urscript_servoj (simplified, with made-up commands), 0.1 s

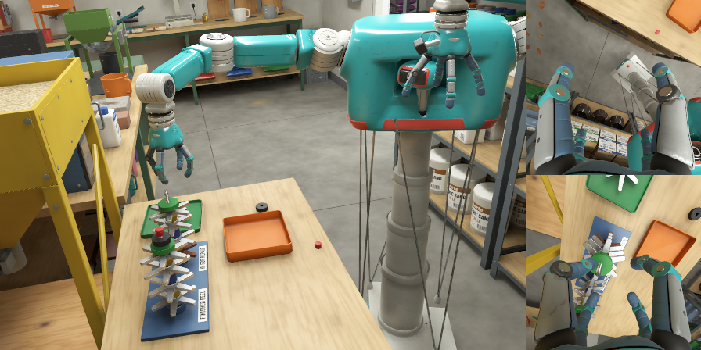R joints 56 88 -59 66 99 -86 -93, 434 -638 1119, 1 1 -100, 10 100 1, 64, tips 0 -39 123, 39 0 123, 0 39 123, -39 0 123. L joints 111 24 -68 75 -70 101 -13, 418 -18 1305, 0 0 -100, 0 -100 0, 126, tips 0 73 123, 73 0 123, 0 -73 123, -73 0 123. Torso joints 592. Base. Camera 1358 -209 1597, -87 -19 -46, -17 98 -8
right: servoj([0.9783, 1.5358, -1.0384, 1.1599, 1.7258, -1.4940, -1.6190])
right: rq_move(125)
right: set_thumb([0.000, -0.039, 0.123])
right: set_index([0.039, 0.000, 0.123])
right: set_middle([0.000, 0.039, 0.123])
right: set_ring([-0.039, 0.000, 0.123])
left: servoj([1.9326, 0.4238, -1.1916, 1.3084, -1.2247, 1.7614, -0.2242])
left: rq_move(0)
left: set_thumb([0.000, 0.073, 0.123])
left: set_index([0.073, 0.000, 0.123])
left: set_middle([0.000, -0.073, 0.123])
left: set_ring([-0.073, 0.000, 0.123])
set_torso([0.592])
set_base([0.000, 0.000, 0.0000])

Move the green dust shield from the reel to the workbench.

right: servoj([1.0608, 1.4552, -1.0857, 0.9920, 1.6998, -1.5264, -1.5736])
right: set_index([0.040, 0.000, 0.123])
right: set_ring([-0.040, 0.000, 0.123])
left: servoj([1.9320, 0.4233, -1.1920, 1.3092, -1.2246, 1.7609, -0.2233])
set_base([0.000, 0.000, 0.0002])
